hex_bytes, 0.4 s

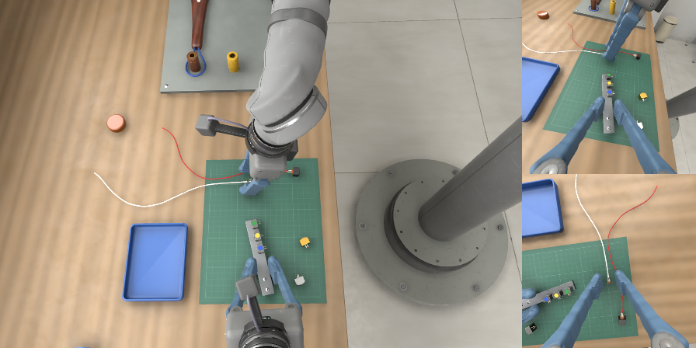R -44 674 265, -24 97 -1, -4 0 100, 25. L -20 674 105, -4 70 71, 100 0 6, 18. Camera 696, -3 93 37, 100 3 0

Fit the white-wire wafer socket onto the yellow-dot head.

83080280F7FA7FC7FEE49800800800800800800EE5
